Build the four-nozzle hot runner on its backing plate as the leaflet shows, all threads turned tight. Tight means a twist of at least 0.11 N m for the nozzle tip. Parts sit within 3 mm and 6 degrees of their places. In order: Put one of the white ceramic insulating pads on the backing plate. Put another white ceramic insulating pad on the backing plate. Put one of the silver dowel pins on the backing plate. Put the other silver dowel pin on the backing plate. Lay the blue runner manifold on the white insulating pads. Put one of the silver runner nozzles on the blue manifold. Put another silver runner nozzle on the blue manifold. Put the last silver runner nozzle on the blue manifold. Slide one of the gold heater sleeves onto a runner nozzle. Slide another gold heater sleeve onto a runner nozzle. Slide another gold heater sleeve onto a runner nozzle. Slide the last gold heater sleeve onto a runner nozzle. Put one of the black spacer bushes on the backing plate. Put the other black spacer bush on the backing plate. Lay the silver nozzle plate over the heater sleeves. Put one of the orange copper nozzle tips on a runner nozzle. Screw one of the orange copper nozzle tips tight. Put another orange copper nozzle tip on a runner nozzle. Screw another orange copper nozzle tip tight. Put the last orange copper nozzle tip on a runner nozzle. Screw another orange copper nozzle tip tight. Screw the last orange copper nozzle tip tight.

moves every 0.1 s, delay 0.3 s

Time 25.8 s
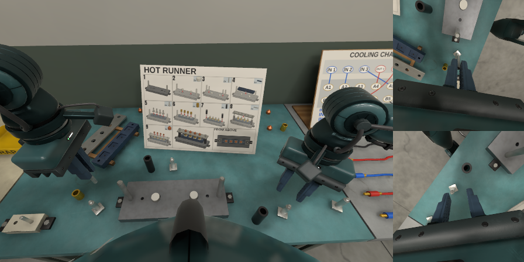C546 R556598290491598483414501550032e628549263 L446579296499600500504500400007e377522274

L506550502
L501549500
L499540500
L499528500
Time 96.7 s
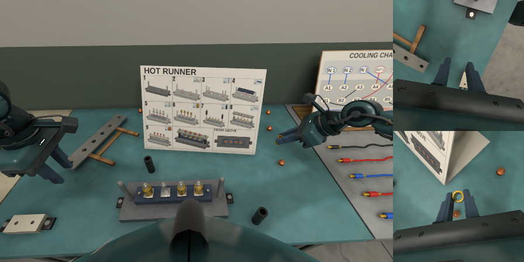C546 R567606339452581534556499583020e630543257 L413592301500600500504500400031e364537243

R448489480500490500500e492495526
R448489481500490500500
R449490481499490500500
R448489481499490501500 L500500500
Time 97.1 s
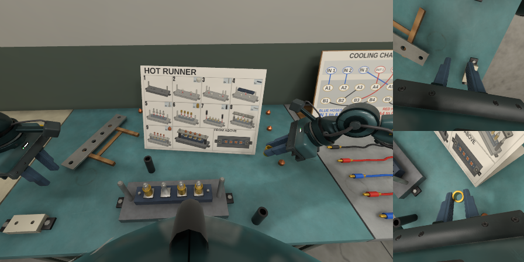C546 R547601326448581526544499590020e628541263 L407594301500600500504500400031e364538241

R448489481500490501500
R449490481500490500500
R448489481500490500500e469494542
R449489481500490501500e466493539
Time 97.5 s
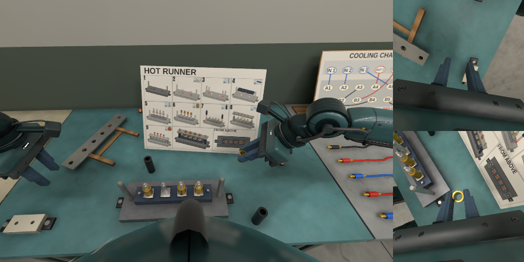C546 R525596318445582517530500595020e621541278 L407594301500600500504500400031e364538241

R449489481500490501500e462494537
R449489481500490500500e456495536
R449492481500490500500e452496533
R451496481500491501500e454500527
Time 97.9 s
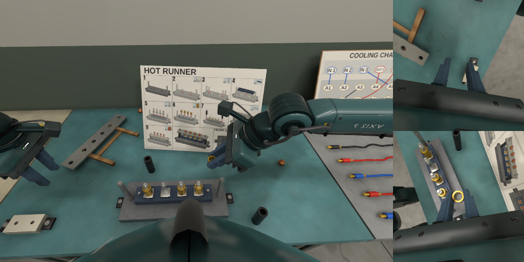C546 R505592311443582510517500599020e610539292 L407594301500600499504500400031e364538241

R463506486500493501500e463504519 Le501500500
R476513491500494500500
R489510495
R497504498
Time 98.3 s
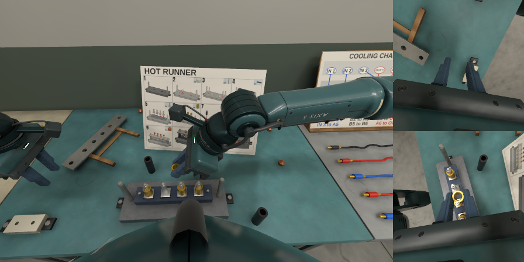C546 R483589303443582501502500600020e590538306 L407594301500600500504500400031e364538241

R500500500
hold
hold
R501502501500500499500
